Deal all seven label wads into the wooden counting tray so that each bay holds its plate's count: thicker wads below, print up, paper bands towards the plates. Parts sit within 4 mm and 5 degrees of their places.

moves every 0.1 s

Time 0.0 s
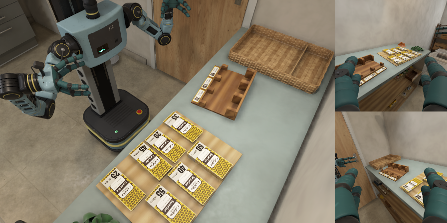C552 R430638393595507532530519406111t519434631i519566631m481566631r481434631e362701409 L512652522515507401401495484112t519566631i519434631m481434631r481566631e494724578

R499499501 L499500501
R499498501 L499498501
R499493501e500493500 L499493501e500493500
R500485501e500486500 L500485501e500485500
R500476501e500477500 L500477501e500477500
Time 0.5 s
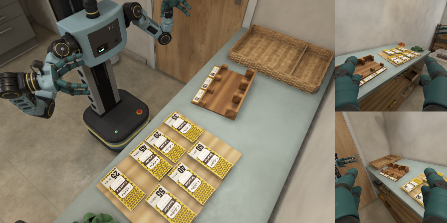C552 R430636393595507532530519406111t519434631i519566631m481566631r481434631e362699409 L512650522515507401401495484112t519566631i519434631m481434631r481566631e494722578

R499469501e500471499 L500470501e503471501
R499467501e500468498 L499467501e505468502
R499468501e500470499 L499468501e504469502
R500471501e500472499 L499471501e501472501
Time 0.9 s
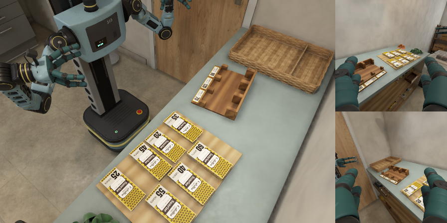C552 R430627393595507532530519406111t519434631i519566631m481566631r481434631e362689408 L512641522515507401401495484112t519566631i519434631m481434631r481566631e496712579

R500472501e500473500 L499472501e500473500
R499473501e500474500 L499473501e499474500
R499473501e500474500 L499473501e499474499
R499473501e500473500 L500473501e500473500
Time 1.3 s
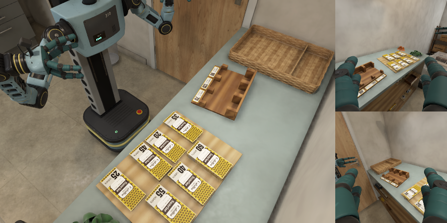C552 R430617393595507532530519406111t519434631i519566631m481566631r481434631e362680408 L512631522515507401401495484112t519566631i519434631m481434631r481566631e496703579

R499473501e500474500 L500474501e499474499
R499473501e500474500 L500473501e499474500
R499472502e501473500 L499473501e499473500
R500475502e501475501 L499474501e498475499
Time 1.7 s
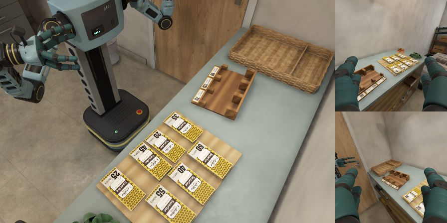C552 R430608393595507532530519406111t519434631i519566631m481566631r481434631e362671409 L512622522515507401401495484112t519566631i519434631m481434631r481566631e496694579

R500480502e501479502 L499480502e494480497
R500488501 L499488502e494488497
L499494501
hold
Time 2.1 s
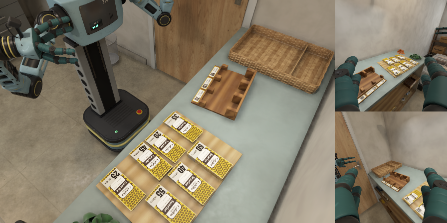C552 R430603393595507532530519406111t519434631i519566631m481566631r481434631e362666409 L512617522515507401401495484112t519566631i519434631m481434631r481566631e494689578

hold
hold
hold
B501500502
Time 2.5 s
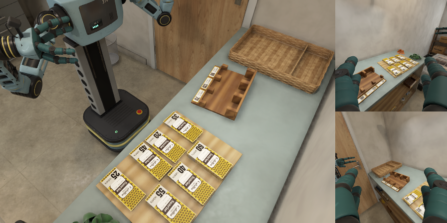C552 R430603393595507532530519406111t519434631i519566631m481566631r481434631e362666409 L512617522515507401401495484112t519566631i519434631m481434631r481566631e494689578

B507501511
B516503526
B525505542
B533507555
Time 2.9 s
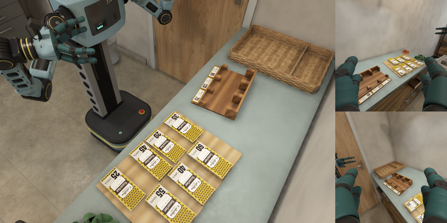C552 R447603393592507540538519409111t519434631i519566631m481566631r481434631e375666404 L517617528524507403403495476112t519566631i519434631m481434631r481566631e496689581

B539508565
B544509571
B545510574
B545510574
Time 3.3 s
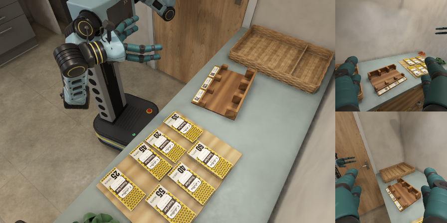C552 R491603397581507558556519419111t519434631i519566631m481566631r481434631e416666394 L532617544543507410410495456112t519566631i519434631m481434631r481566631e499689591

L499500503 B542510570
B537508562
B530507550
B522504537
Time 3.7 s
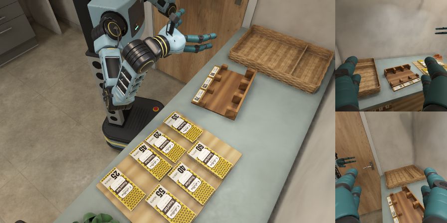C552 R525603408571507570568519430111t519434631i519566631m481566631r481434631e454666392 L541617560557507418419495442112t519566631i519434631m481434631r481566631e500689601

B513502521
hold
hold
hold
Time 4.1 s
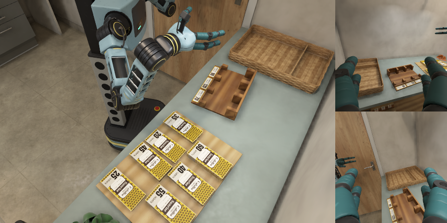C552 R529603410569507572570519431111t519434631i519566631m481566631r481434631e462666392 L541617562559507420420495440112t519566631i519434631m481434631r481566631e500689603

hold
hold
hold
hold
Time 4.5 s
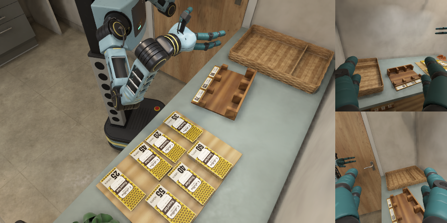C552 R530603410569507572570519431111t519434631i519566631m481566631r481434631e462666392 L542617562559507420420495440112t519566631i519434631m481434631r481566631e500689603

hold
R496507492499503501500t500511500i500490500m500490500r500510500
R495516481497505502500t500512500i500488500m500488500r500512500
R492527468496509503500t500511500i500489500m500489500r500511500
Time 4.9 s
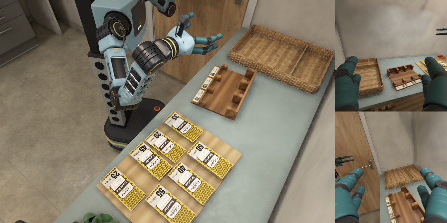C552 R529606406571509569567519428096t519445631i519557632m481557632r481443632e461667392 L542617562559507420420495440112t519566631i519434631m481434631r481566631e500689603

R489533460494512504500t500501500i500497500m500497500r500503500
R487539454493516505500t500511501i500483502m500483502r500517502
R487541452492517506500t500502500i500497500m500497500r500503500
R487542451492519508500t500512501i500483501m500483501r500517501
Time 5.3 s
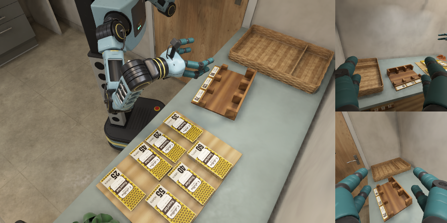C552 R525619391581517556553516417080t519451632i519547633m481547633r481453633e454672394 L542617562559507420420495440112t519566631i519434631m481434631r481566631e500689603

R487542450492520509500t500497499i500505498m500505498r500495498
R487542450492520510500t500506499i500492499m500492499r500508499
R487542451493521510500t500495498i500508498m500508498r500492498
R488542452493521511500t500496499i500506499m500506499r500494499
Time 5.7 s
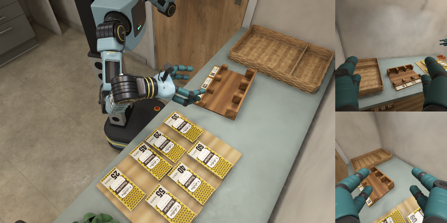C552 R521633374589529535532514406076t519453631i519545632m481545632r481455632e448676395 L542617562559507420420495440112t519566631i519434631m481434631r481566631e500689603

R488541452494522511500
R488540453494521511500
R489539453495521511500e488507506
R489540454496521512500e489506505
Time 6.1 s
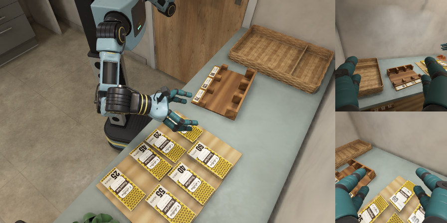C552 R518647357590541512508510401085t519449631i519551631m481551631r481449631e442679397 L542617562559507420420495440112t519566631i519434631m481434631r481566631e500689603

R489539453496522512500e490505504
R489540453497522512500
R489540453498522512500
R489541452499522512500
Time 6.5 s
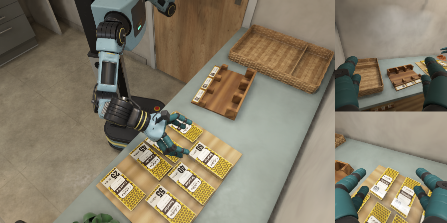C552 R514661341584553490483508402086t519449631i519551631m481551631r481449631e439680398 L542617562559507420420495440112t519566631i519434631m481434631r481566631e500689603

R489541451499522512500
R489542450500522512500
R489542450500521512500e501493495
R489543450501520511500
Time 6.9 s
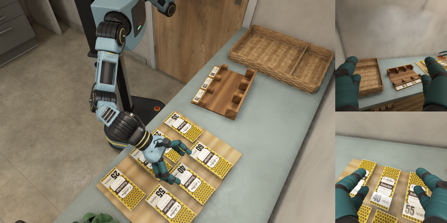C552 R510675324572564472460505408086t519449631i519551631m481551631r481449631e437678397 L542617562559507420420495440112t519566631i519434631m481434631r481566631e500689603

R489543451501519511500
R490544453502518510500
R490544458502517509500
R492541468501515507500
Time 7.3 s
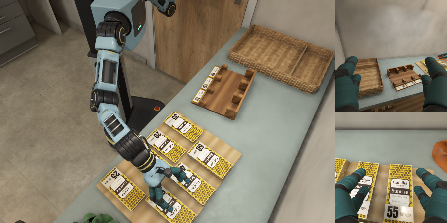C552 R507690309558572462443502418086t519449631i519551631m481551631r481449631e440674394 L542617562559507420420495440112t519566631i519434631m481434631r481566631e500689603

R494535479500511505500e510499499
R497523490500507503500
R499511496
hold
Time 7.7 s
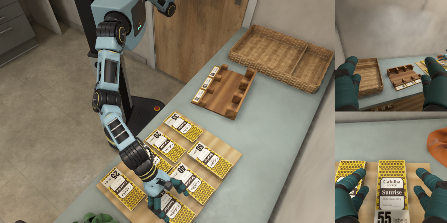C552 R506698304552574458437500423086t519449631i519551631m481551631r481449631e442673394 L542617562559507420420495440112t519566631i519434631m481434631r481566631e500689603

hold
hold
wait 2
R500498502
hold
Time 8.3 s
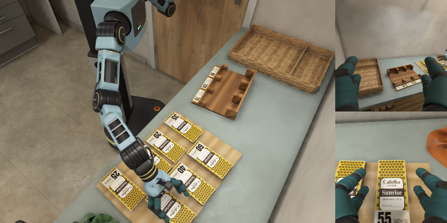C552 R506698304552574458436500423086t519449631i519551631m481551631r481449631e443673394 L542617562559507420420495440112t519566631i519434631m481434631r481566631e500689603

R499498502
hold
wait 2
R499505500
R499512500
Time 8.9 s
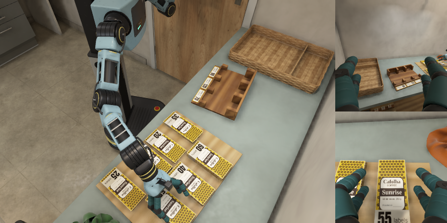C552 R506698305552574458436500423086t519449631i519551631m481551631r481449631e442673394 L542617562559507420420495440112t519566631i519434631m481434631r481566631e500689603

R499520499500501500500
R499523499
R499523500
R499519501
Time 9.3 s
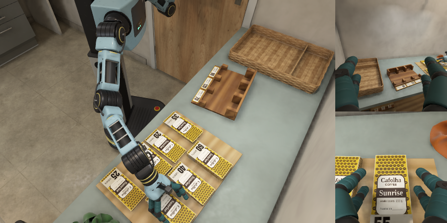C552 R506706304551574457436500423086t519449631i519551631m481551631r481449631e443675395 L542617562559507420420495440112t519566631i519434631m481434631r481566631e500689603

R499512501
R499506501
hold
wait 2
Rt500504500i500496500m500492500r500508500
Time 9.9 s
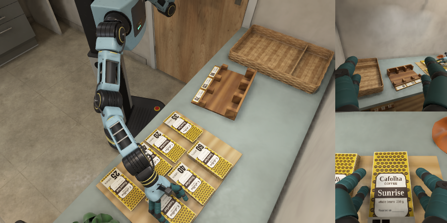C552 R506708304551574457436500423086t519449631i519551631m481551631r481449631e443676395 L542617562559507420420495440112t519566631i519434631m481434631r481566631e500689603

Rm500488500r500512500
hold
Rm500492500r500510500
Rm500487500r500515500
Rm500485500
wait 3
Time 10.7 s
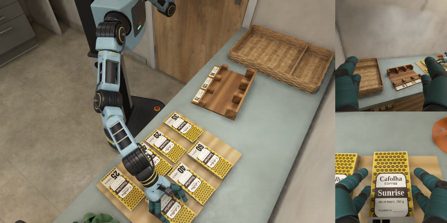C552 R506708304551574457436500423078t519453631i519547631m481543631r481456631e443676395 L542617562559507420420495440112t519566631i519434631m481434631r481566631e500689603

R499486501
R500471502e499495496
R502453506e498491493
R505443513500499500500e497491494
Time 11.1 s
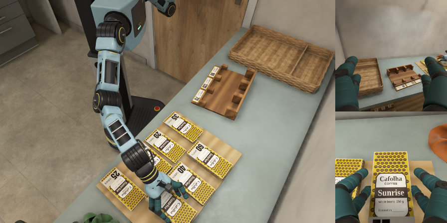C552 R506699305551574457436500423078t519453631i519547631m481543631r481456631e442674395 L542617561559507420420495440112t519566631i519434631m481434631r481566631e500689603

R512448528e495498499
R520461544500498500500e495508505
R527478557500498500500e495517512
R531490563500498500500e496521515
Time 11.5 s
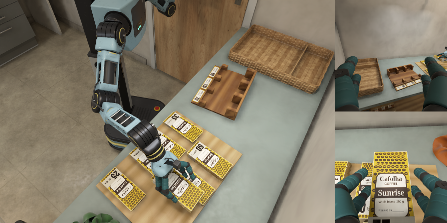C552 R513687318552574457437499422078t519453631i519547631m481543631r481456631e440676396 L542617562559507420420495440112t519566631i519434631m481434631r481566631e500689603

R532496566500498500500e498520515
R533498566501498500500e501519514
R533499567501497500500e503516513
R533499567e506513511
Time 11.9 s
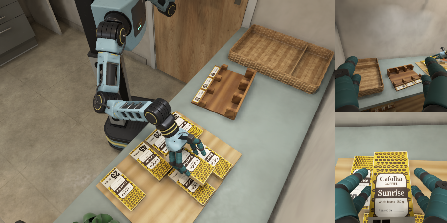C552 R524687339552574458438499421078t519453631i519547631m481543632r481456631e440682400 L542617562559507420420495440112t519566631i519434631m481434631r481566631e500689603

R533499567501497499500e508511510
R532499567501497499500e511510508
R532499566501497499500e514508507
R533499566501497500500e513501501
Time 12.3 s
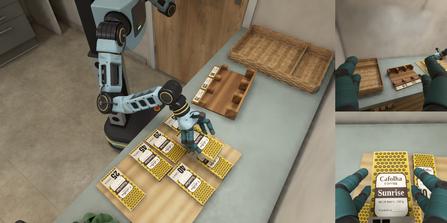C552 R535687361553574460440499420078t519453631i519547631m481543632r481456631e443686403 L542617562559507420420495440112t519566631i519434631m481434631r481566631e500689603

R533498567e514494495
R533498567500497500500e513485487 L499500501
R532499567501497499500e517481484
R532499566501497499500e524480485
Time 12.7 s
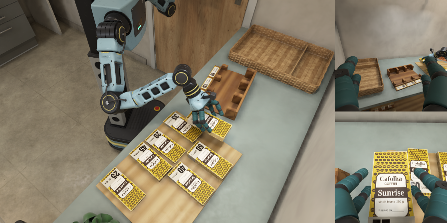C552 R546687382554574461442499419078t519453631i519547631m481543632r481456631e448682401 L542617562560507420420495440112t519566631i519434631m481434631r481566631e500689603

R531499566501497499500e531481489
R532499565501497500500e538482493
R531499566501497500500e543483498
R532499566501497500500e547484503
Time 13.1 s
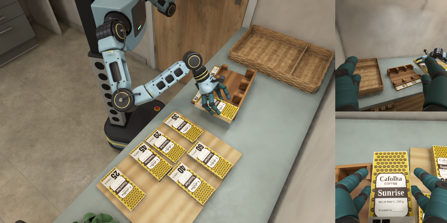C552 R557687404555574462444499417078t519453631i519547631m481543632r481456631e460677398 L542617562560507420420495440112t519566631i519434631m481434631r481566631e500689603

R531499566501497499500e549484509
R532499566501497499500e551483513
R532498566501496499500e551481517
R532498566e552478521
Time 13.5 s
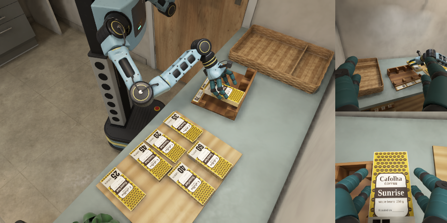C552 R568687425556574464446500416078t519453631i519547631m481543632r481456631e476671402 L542617562560507420420495440112t519566631i519434631m481434631r481566631e500689603

R532498566500497500500e552475526
R532498566500497500500e551471530
R532498566e549468534
R531498565501497500500e546466538
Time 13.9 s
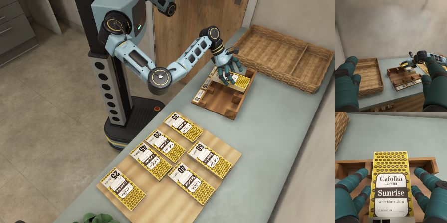C552 R579687446557574465448499415078t519453631i519547631m481543632r481456631e493663411 L542617562560507420420495440112t519566631i519434631m481434631r481566631e500689603

R530500564e541470543
R529502561e535473546
R524506551501498499500e527480542
R518510538e518489534
